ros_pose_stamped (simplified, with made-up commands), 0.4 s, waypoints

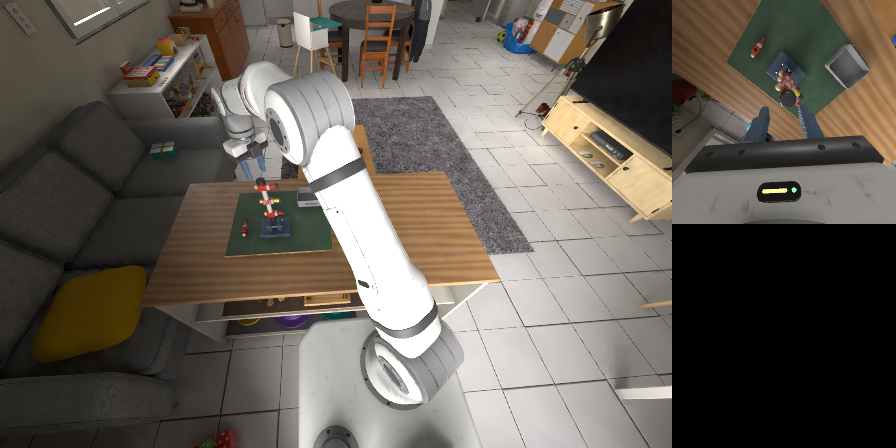R 602 339 1081, 0 0 -100, 71 -71 0, 42. Base. Camera -2 144 1580, 60 -6 -80, -9 -100 0
pose: {position: {x: 0.6024, y: 0.3388, z: 1.0811}, orientation: {x: -0.924, y: -0.383, z: 0.002, w: 0.001}}
gripper: {position: 0.0418}
base: {forward: 0.0000, left: 0.0000, turn_left: 0.000}

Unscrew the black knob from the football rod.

pose: {position: {x: 0.6040, y: 0.3427, z: 1.0748}, orientation: {x: -0.927, y: -0.375, z: 0.000, w: 0.005}}
base: {forward: 0.0002, left: 0.0000, turn_left: 0.000}
